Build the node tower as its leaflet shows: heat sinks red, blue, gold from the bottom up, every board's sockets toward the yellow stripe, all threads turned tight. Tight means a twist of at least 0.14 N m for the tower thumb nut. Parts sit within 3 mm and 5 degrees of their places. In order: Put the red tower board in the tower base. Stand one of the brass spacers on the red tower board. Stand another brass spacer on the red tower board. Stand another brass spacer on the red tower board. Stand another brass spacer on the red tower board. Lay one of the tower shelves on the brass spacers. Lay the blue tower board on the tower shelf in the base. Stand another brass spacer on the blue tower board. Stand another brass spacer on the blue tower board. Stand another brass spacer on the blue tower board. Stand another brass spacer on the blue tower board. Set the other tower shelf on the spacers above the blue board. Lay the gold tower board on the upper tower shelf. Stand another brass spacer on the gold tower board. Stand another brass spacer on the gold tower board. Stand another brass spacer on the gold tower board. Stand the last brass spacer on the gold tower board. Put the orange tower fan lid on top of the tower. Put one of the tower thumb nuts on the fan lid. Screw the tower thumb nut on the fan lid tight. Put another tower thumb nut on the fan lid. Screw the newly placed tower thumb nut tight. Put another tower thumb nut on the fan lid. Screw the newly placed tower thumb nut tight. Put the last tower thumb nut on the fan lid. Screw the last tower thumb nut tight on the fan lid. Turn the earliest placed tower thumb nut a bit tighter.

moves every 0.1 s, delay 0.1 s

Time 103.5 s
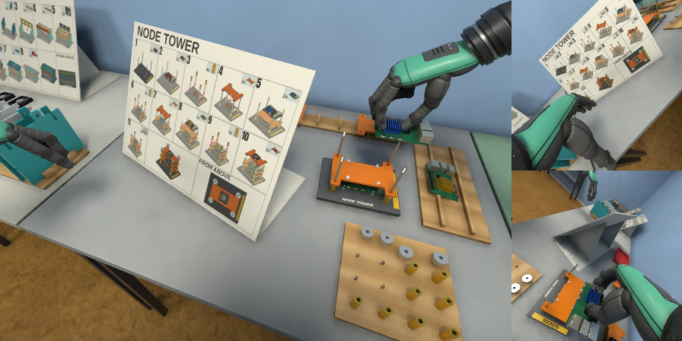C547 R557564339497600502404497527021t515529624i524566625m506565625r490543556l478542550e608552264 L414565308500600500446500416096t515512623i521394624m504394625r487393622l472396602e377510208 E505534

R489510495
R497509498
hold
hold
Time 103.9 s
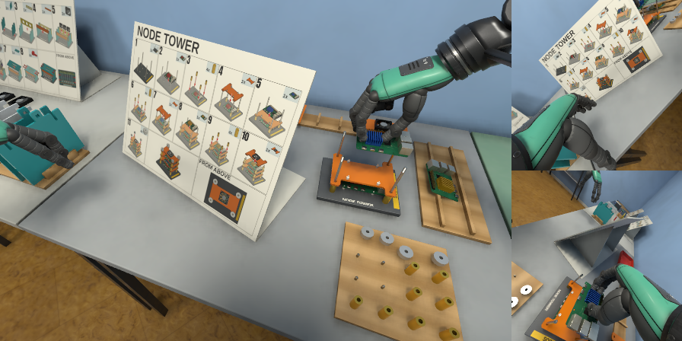C547 R551568336497600502404497526021t515529624i524565625m506565625r490543556l478542550e607555263 L414565308500600500446500416096t515512623i521394624m504394625r487393622l472396602e377510208 E505534

hold
R500505500
R501511499499500501500
R501519499
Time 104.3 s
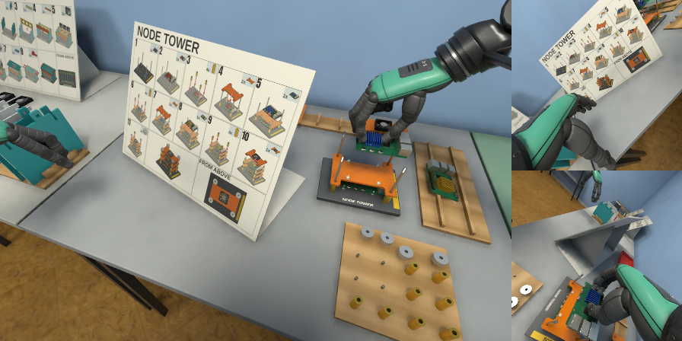C547 R551569336497600502404497526021t515529624i524565625m506565625r490543556l478542550e608555263 L414565308500600500446500416096t515512623i521394624m504394625r487393622l472396602e377510208 E505534

R501525500500500500500
R500527500
R500523499
R500517500
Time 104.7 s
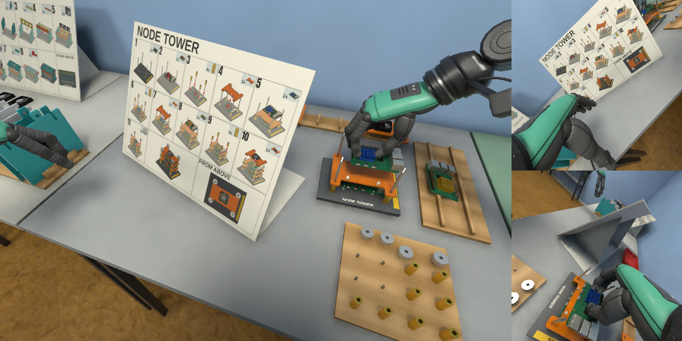C547 R551579336496600501404496526021t515529624i524566625m506565625r490543556l478542550e608559260 L414565308500600500446500416096t515512623i521394624m504394625r487393622l472396602e377510208 E505534

R500511500
hold
R500501499
hold
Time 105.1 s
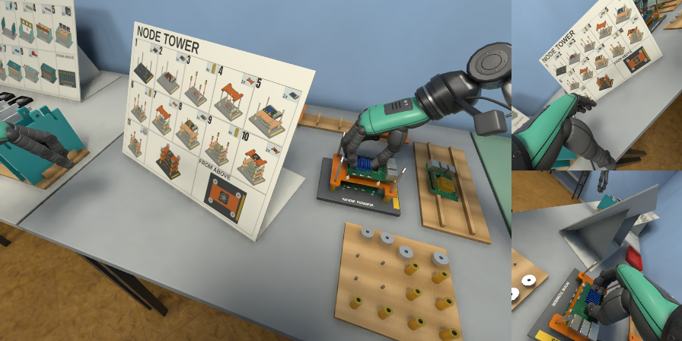C547 R551584336496600501404496526021t515529624i524565625m506565625r490543556l478542550e608561259 L414565308500600500446500416096t515512623i521394624m504394625r487393622l472396602e377510208 E505534

hold
R499502500
R499504500499500499500
R499506499
